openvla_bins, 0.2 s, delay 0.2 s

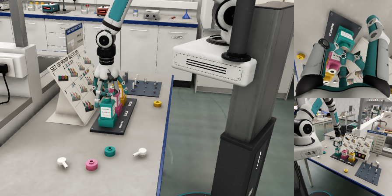R -172 -9 1181, -4 91 42, -79 -29 54, 10, tips 0 -13 131, 89 -29 145, 8 11 132, -7 10 132, -89 -29 145. Base. Camera 633, 4 -91 -42

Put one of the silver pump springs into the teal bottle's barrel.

128 128 128 128 128 128 22 128 127 128 128 128 128 129 128 128 127 129 129 128 128 128 128 128 128
